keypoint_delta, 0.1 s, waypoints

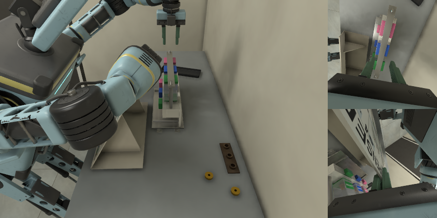R -138 438 740, -41 71 57, -87 -49 -1, 3. L 27 347 930, 0 100 0, 100 0 0, 41. Base. Camera 690, 0 60 80, 100 0 0

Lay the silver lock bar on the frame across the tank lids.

R503505511494498498502502498 L500500499500500500500500501 B500500500
